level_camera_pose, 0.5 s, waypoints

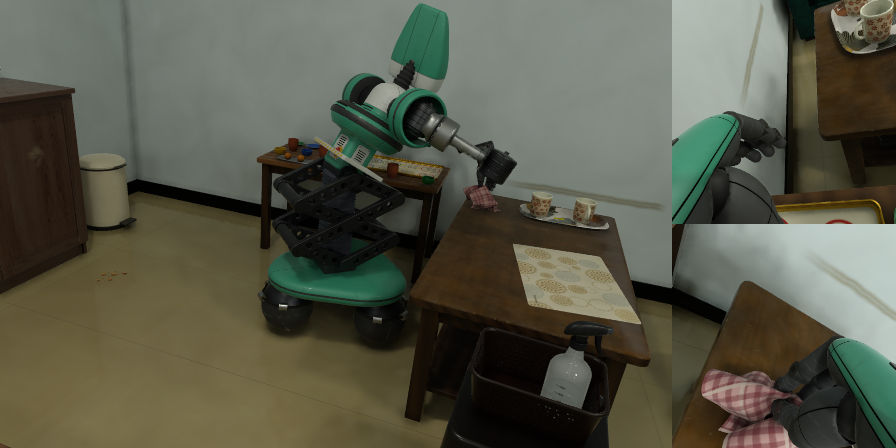R 658 632 2046, 0 100 1, 57 -1 82, 0, tips 17 50 121, 23 60 128, 3 47 123, -12 47 121, -28 49 109. L 524 503 2361, 0 97 -24, -100 0 0, 88, tips 15 5 125, 21 -99 126, 4 -98 125, -12 -99 122, -28 -99 105. Base. Camera 1183, 3 38 93, 100 -8 0
R665658762500600501557499582000t500500500i500500500m500500500r500500500l500500500 L631626840500597476400500500088t500500500i500500500m500500500r500500500l500500500 B500500500

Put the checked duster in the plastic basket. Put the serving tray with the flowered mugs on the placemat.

R655626754499600500557500582000t503527483i496469486m502495496 Li500500499r500499500
